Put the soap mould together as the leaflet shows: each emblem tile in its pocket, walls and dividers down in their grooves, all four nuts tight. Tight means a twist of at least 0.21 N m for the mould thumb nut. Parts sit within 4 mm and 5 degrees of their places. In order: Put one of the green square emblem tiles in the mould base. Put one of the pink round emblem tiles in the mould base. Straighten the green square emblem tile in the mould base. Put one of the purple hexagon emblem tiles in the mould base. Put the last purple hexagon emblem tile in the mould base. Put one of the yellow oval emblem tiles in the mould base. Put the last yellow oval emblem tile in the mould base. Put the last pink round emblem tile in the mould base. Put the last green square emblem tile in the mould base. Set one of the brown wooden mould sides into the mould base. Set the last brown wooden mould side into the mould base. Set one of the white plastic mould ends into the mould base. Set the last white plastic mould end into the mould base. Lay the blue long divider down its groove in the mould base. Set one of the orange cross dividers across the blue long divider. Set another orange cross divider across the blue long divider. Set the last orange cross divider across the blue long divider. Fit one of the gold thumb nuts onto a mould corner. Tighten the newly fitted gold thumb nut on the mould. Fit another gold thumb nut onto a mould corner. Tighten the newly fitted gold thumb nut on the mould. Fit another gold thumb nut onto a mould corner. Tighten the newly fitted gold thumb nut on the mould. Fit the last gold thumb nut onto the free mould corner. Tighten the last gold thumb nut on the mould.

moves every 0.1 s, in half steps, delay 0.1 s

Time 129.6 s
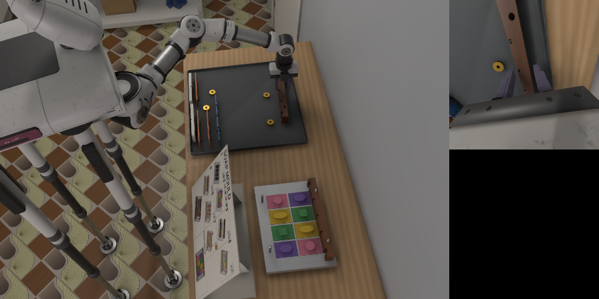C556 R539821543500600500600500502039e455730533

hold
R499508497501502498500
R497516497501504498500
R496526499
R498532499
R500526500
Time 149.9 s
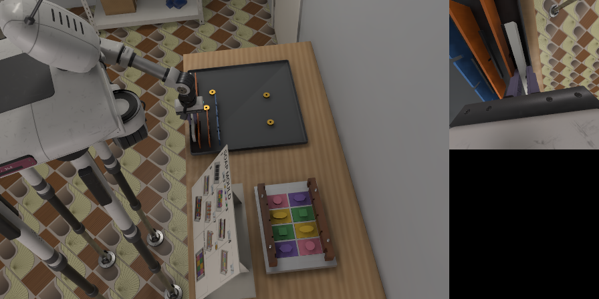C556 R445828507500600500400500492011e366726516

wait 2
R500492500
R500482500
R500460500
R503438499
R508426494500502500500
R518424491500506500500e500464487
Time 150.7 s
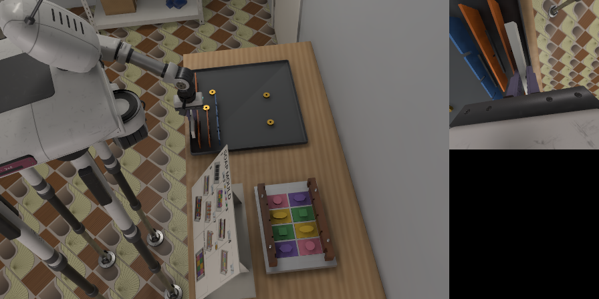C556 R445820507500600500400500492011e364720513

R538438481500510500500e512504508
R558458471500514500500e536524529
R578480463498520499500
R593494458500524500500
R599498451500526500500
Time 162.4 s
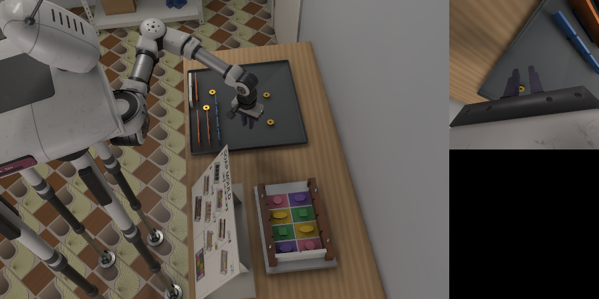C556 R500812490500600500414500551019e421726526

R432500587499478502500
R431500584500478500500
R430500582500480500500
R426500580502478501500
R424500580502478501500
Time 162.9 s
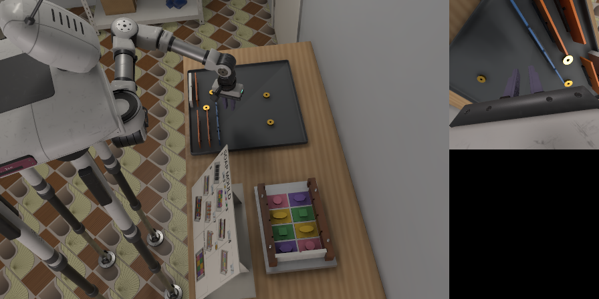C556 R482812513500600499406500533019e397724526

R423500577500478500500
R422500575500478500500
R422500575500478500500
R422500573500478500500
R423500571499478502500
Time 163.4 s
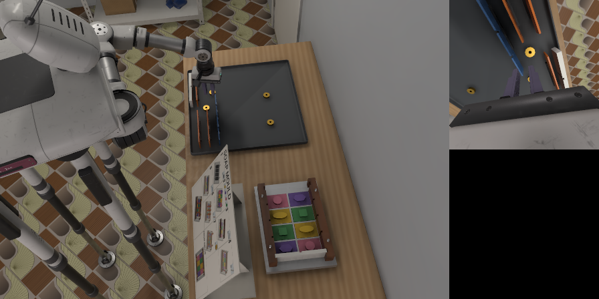C556 R461811534500600499401500513019e376723520

R427504566501480503500
R438512559502484501500
R450522548500488500500
R463534534500490500500
R476538521500492500500
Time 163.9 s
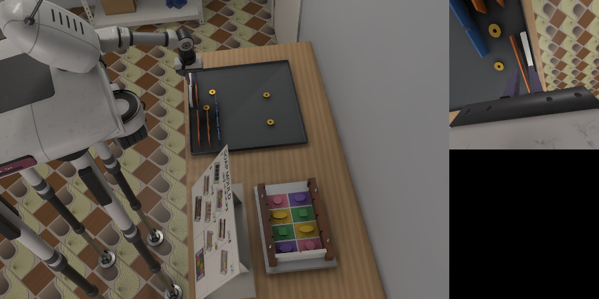C556 R444814550500600499400500496019e366725515

R488530511
R496518507
hold
hold
hold
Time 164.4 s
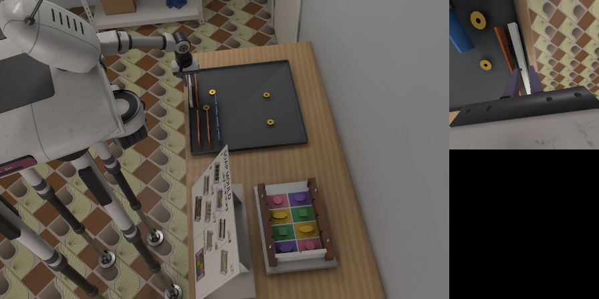C556 R440821553500600499400500493019e365729516

hold
hold
R501510498502500501500
R503520497
R503528497
R502532501
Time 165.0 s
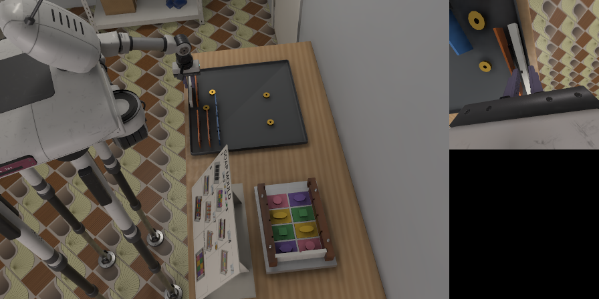C556 R441823553500600500400500493019e365730516

R500526500
R500514500
hold
hold
R500500500500500500488
hold
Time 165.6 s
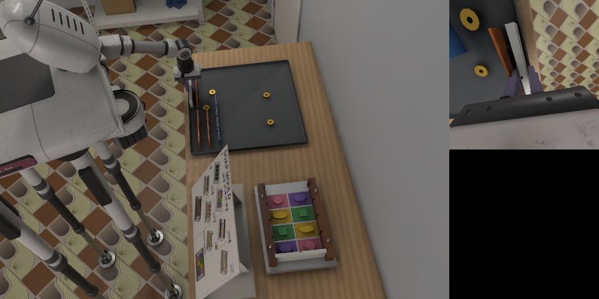C556 R441828553500600500400500493019e366733517

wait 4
R500500500500500500495
hold
hold
R500494500
R500482500
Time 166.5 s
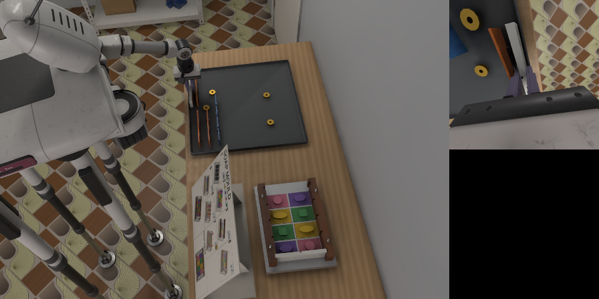C556 R441828553500600500400500493011e366733517

R500460500
R501440498
R504426495500502500500
R509424486500506500500
R523436470500510500500
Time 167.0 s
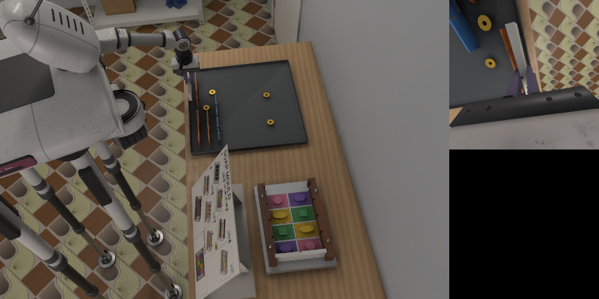C556 R441814552500600500400500494011e365726515

R535454453500516500500
R549474436500522500500
R558490423500528500500
R563498416500530500500
R563500414500530500500e542504521
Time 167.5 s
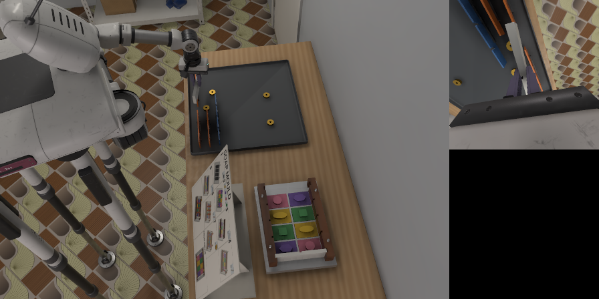C556 R453805536500600501401500513011e368719515

R565500414500530500500
R564500412498530499500
R564500412498530499500
R564500412500530500500
R566500413500530500500
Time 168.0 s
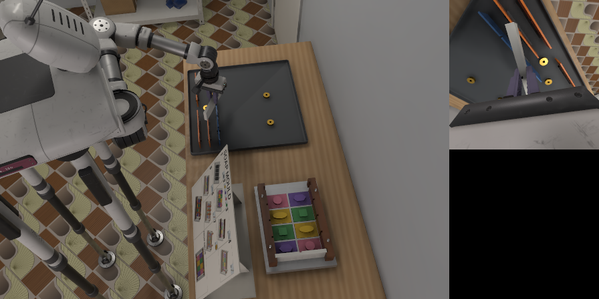C556 R470805513500600501408500540011e382719521

R566500413500530500500
R564500412498530499500
R564498412498532499500
R564498412500530500500
R566500413500530500500
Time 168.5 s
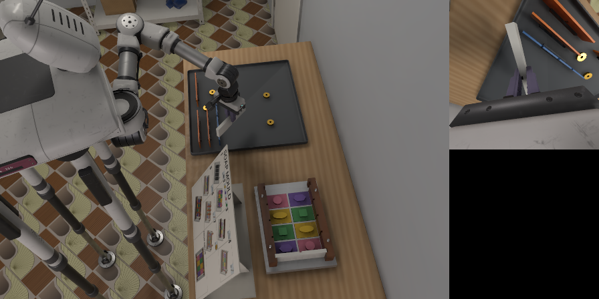C556 R485805492500600501422500563011e406720525

R564500412500530500500
R564500412498530499500
R564500412498530499500
R564500412500530500500
R564498412500530500500
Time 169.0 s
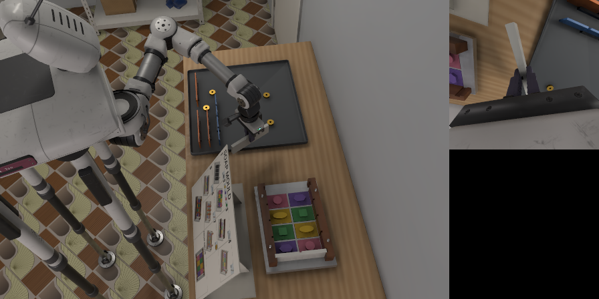C556 R504805466499600500445499583011e434722522

R564498412500530500500
R563498414498532499500
R563500414499532497500
R563500416501530498500
R559498419500528500500
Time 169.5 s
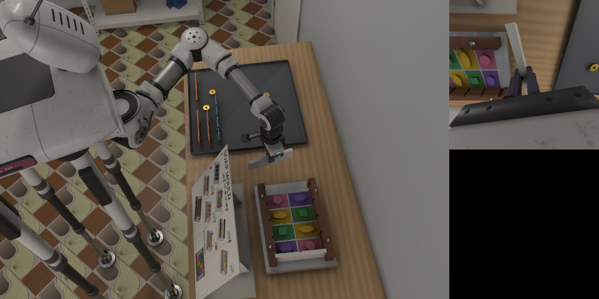C556 R521805442500600500471500596011e461726510

R552498429500524500500
R544500439499520497500
R532508456499514497500
R523516470500510500500
R512518483500506500500
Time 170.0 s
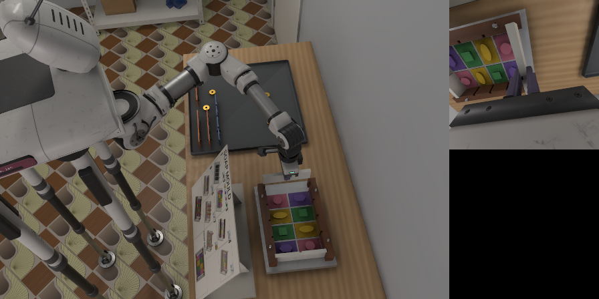C556 R533806426500600500490500599011e477729496

R504514493
R501508498
hold
hold
R500500500
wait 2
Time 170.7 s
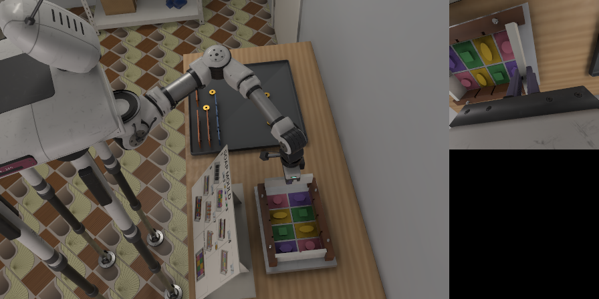C556 R534809424500600500491500600011e479731493

R500504500501502496500
R498508499500502494500
R496508499500500494500
R498508499500500494500
R500508500
R497506501
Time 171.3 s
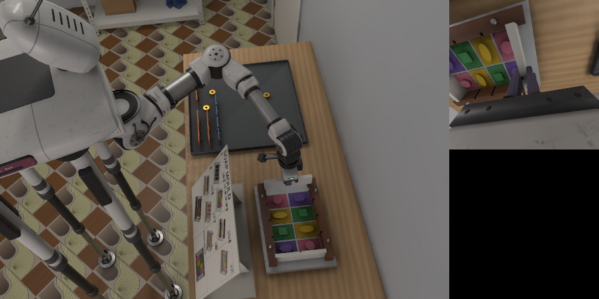C556 R534811424504600501492500600011e478731494

R496504501
R496502501
R498502499501500503500
R500502500501500504500
R502504501500500506500
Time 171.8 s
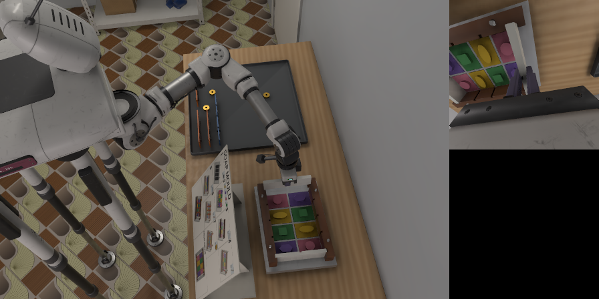C556 R533812424504600501492500600011e478732495

R502504501499500508500
R502506501
R502506501
hold
R500504500
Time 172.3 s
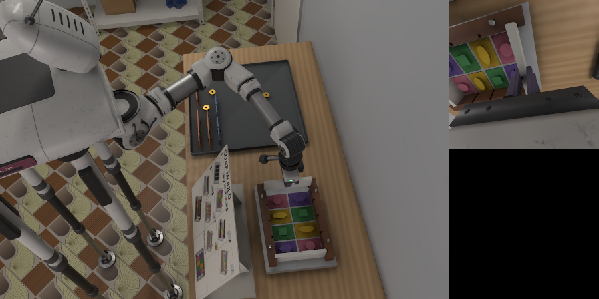C556 R533814424500600500492499600011e479734493

hold
hold
hold
R500504500
R500510500499500502500
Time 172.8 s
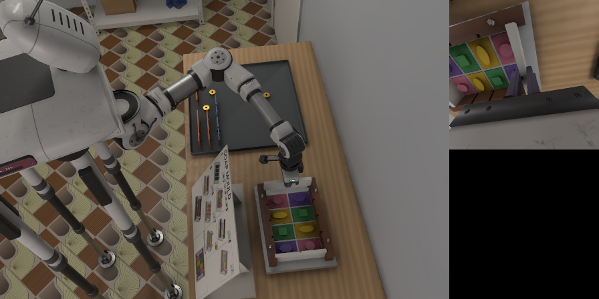C556 R533814424500600501492499600011e479734493

R500514500
R500518500
R500520500
R500520500
R500518500
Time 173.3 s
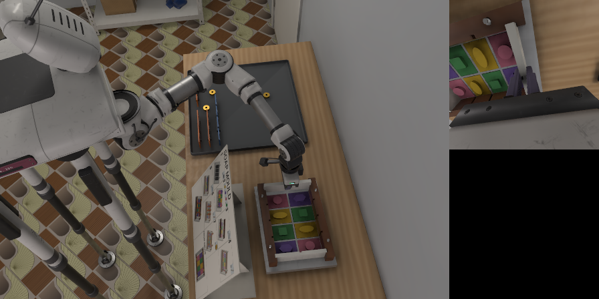C556 R533819424499600500492500600011e480736493

R500518500
R500516500
R500512500
R500508500
R500504500
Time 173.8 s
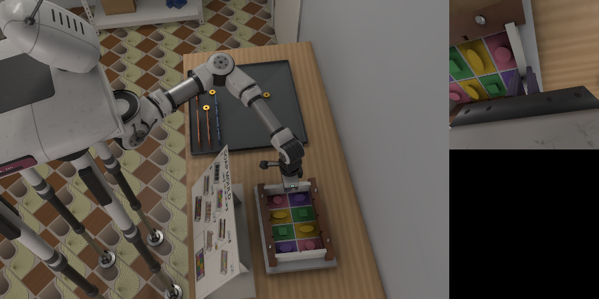C556 R533823424499600500492500600011e480739493

R500504500
hold
hold
R500504500499498502514
R500504500499498502510
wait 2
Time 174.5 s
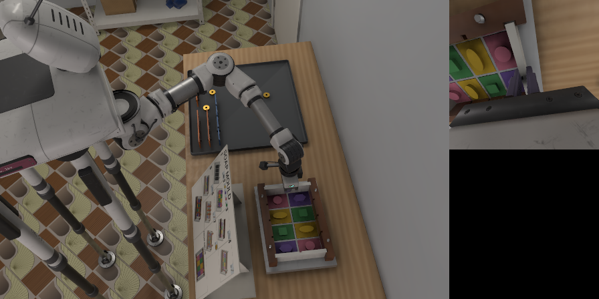C556 R534824424500600500491500600011e480739493

hold
hold
R500498500
R500490500
R500480500
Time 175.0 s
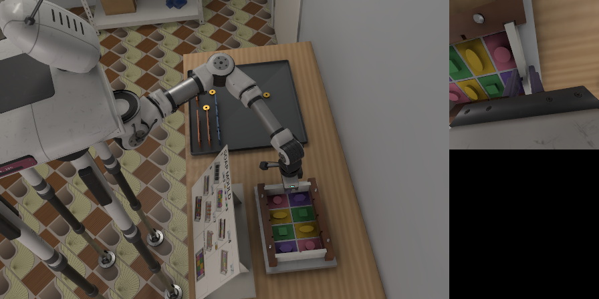C556 R534824424499600500491500600021e480739493

R499464502
R497450503500500500496
R492452512500494500500
R487464525500488500500
R478482541500480500506
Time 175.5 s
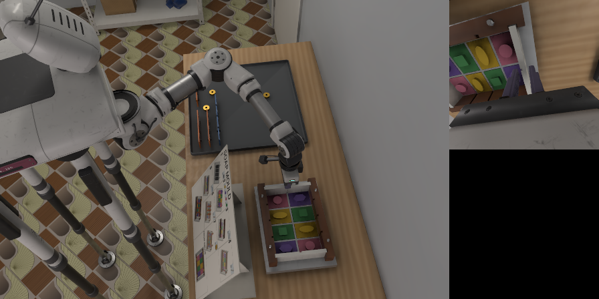C556 R533814425499600500490500599021e479734494

R469494555500474500500
R460500567499468502500
R456500574499464502500
R453500577500462500500
R453500577500462500500
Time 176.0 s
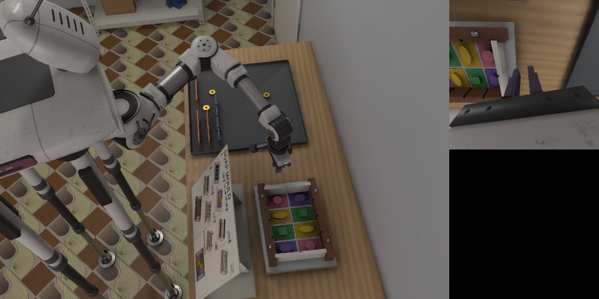C556 R524812441499600500465500594017e466730506

R451502576500462500500
R451502574500462500500
R450500574499462502500
R450500574499462502500
R448500573500462500500
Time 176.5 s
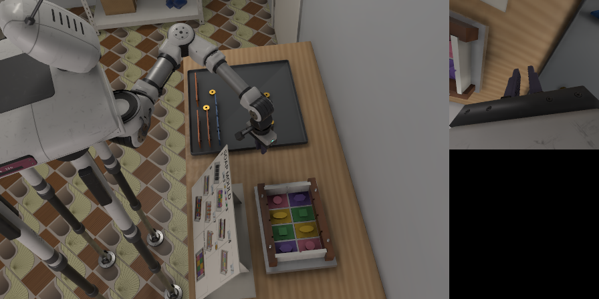C556 R511812461500600499434500575017e446727518

R446500572502462501500
R446500572502464501500
R446502570500464500500
R445502570500462500500
R443500569500462500500
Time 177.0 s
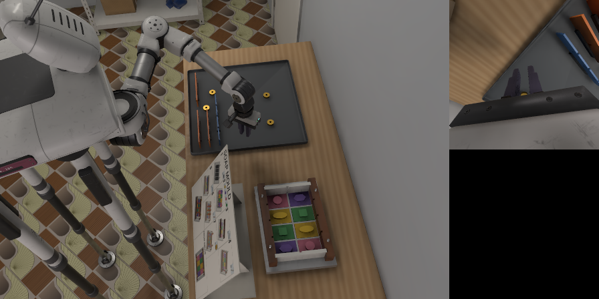C556 R497812480500600500412500548017e424723525

R443500569500462500500
R441500567499462502500
R442500565499464502500
R443502563500466500500
R450508555500468500500
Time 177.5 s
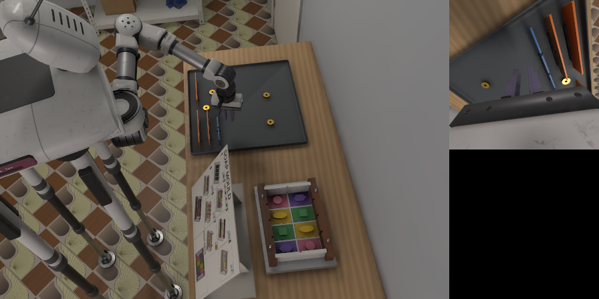C556 R481812498500600499401500514017e401720525

R457516547500474500500
R469530534500480500500
R477538524500486500500
R487534513
R494522506502498501500
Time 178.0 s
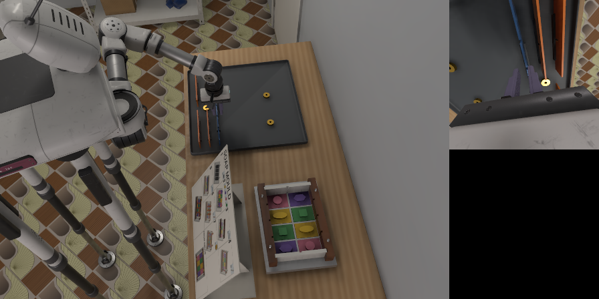C556 R471818509500600499400500492017e389722524

hold
R500502500
hold
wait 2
R500508500
R500518500500502500500
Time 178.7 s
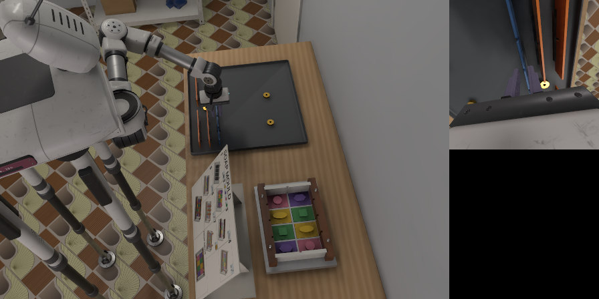C556 R470821510500600500400500491017e389724524

R500528500
R500532500
R500524500
R500514500
hold
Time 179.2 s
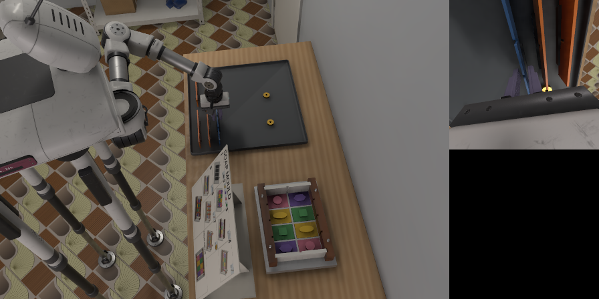C556 R470827510500600499400500492017e391727525

hold
R500500500500500500483
hold
hold
hold
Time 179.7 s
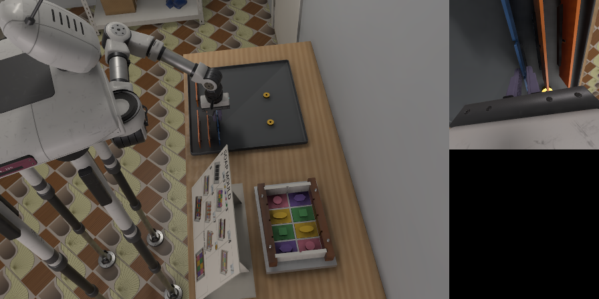C556 R470828510500600499400500492005e391728525

hold
hold
R500494500
R500484500
R500462500
R501442498
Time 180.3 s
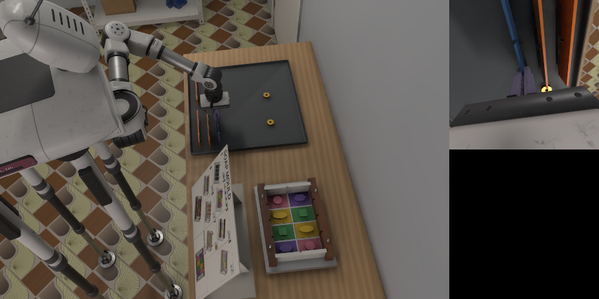C556 R470825510500600500400500492003e390727525

R504428493
R510424484
R521436469
R535454453
R548474434
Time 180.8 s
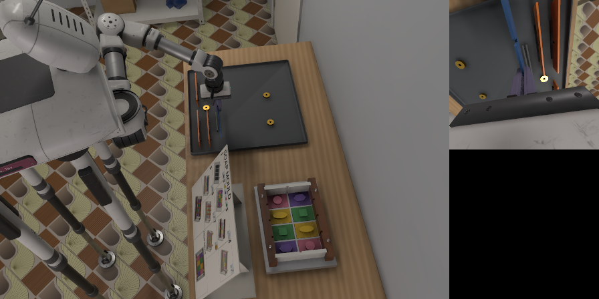C556 R473808505500600500400500492003e390717522

R555490419
R559498412
R560500411e595510505
R558500410
R558500410
